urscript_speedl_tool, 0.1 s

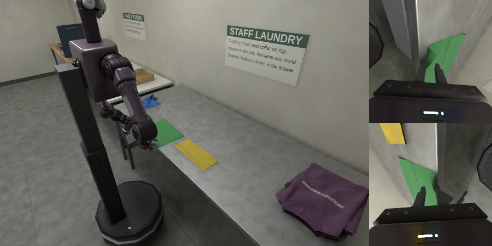R -235 863 1127, 38 66 65, -56 72 -41, 25. L -354 862 1301, 73 66 16, 56 -72 41, 22. Base. Camera 1693, -2 54 84, 100 4 0

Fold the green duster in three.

speedl(in_tool([0.003, -0.001, 0.011, -0.56, 0.10, 0.15]), a=5) # right
rq_move(204) # right
speedl(in_tool([0.008, 0.002, 0.009, 0.58, 0.13, -0.11]), a=5) # left
rq_move(204) # left
set_base([0.000, 0.000, 0.00])
